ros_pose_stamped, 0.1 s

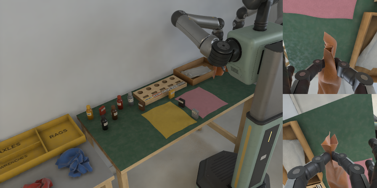R 401 -213 236, 0 0 -100, -99 10 0, 0, tips 0 -7 143, 23 78 145, 0 5 148, -23 77 145. L 384 -45 212, 3 -13 -99, 99 15 1, 0, tips 0 12 146, 23 -89 140, 0 -5 147, -23 -78 145. Base. Camera -824 1104 1083, 75 -34 -57, -45 -89 -6
right_pose: {position: {x: 0.4006, y: -0.2129, z: 0.2363}, orientation: {x: -0.671, y: 0.742, z: 0.000, w: 0.001}}
right_gripper: {position: 0.0000}
right_thumb: {thumb_x: 0.0000, thumb_y: -0.0072, thumb_z: 0.1431}
right_index: {index_x: 0.0230, index_y: 0.0780, index_z: 0.1446}
right_middle: {middle_x: 0.0000, middle_y: 0.0054, middle_z: 0.1483}
right_ring: {ring_x: -0.0230, ring_y: 0.0774, ring_z: 0.1451}
left_pose: {position: {x: 0.3836, y: -0.0451, z: 0.2122}, orientation: {x: 0.652, y: 0.755, z: -0.041, w: 0.052}}
left_gripper: {position: 0.0000}
left_thumb: {thumb_x: 0.0000, thumb_y: 0.0121, thumb_z: 0.1458}
left_index: {index_x: 0.0230, index_y: -0.0887, index_z: 0.1402}
left_middle: {middle_x: 0.0000, middle_y: -0.0046, middle_z: 0.1473}
left_ring: {ring_x: -0.0230, ring_y: -0.0776, ring_z: 0.1453}
base: {forward: 0.0000, left: 0.0000, turn_left: 0.000}

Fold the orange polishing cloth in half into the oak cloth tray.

right_pose: {position: {x: 0.4034, y: -0.2126, z: 0.2324}, orientation: {x: -0.702, y: 0.712, z: 0.000, w: 0.001}}
right_thumb: {thumb_x: 0.0000, thumb_y: 0.0222, thumb_z: 0.1239}
right_index: {index_x: 0.0230, index_y: 0.0782, index_z: 0.1444}
right_middle: {middle_x: 0.0000, middle_y: -0.0424, middle_z: 0.1063}
right_ring: {ring_x: -0.0230, ring_y: 0.0780, ring_z: 0.1453}
left_pose: {position: {x: 0.3834, y: -0.0420, z: 0.2165}, orientation: {x: 0.653, y: 0.756, z: -0.023, w: 0.031}}
left_thumb: {thumb_x: 0.0000, thumb_y: -0.0225, thumb_z: 0.1230}
left_index: {index_x: 0.0230, index_y: -0.0897, index_z: 0.1396}
left_middle: {middle_x: 0.0000, middle_y: 0.0425, middle_z: 0.1062}
left_ring: {ring_x: -0.0230, ring_y: -0.0777, ring_z: 0.1445}
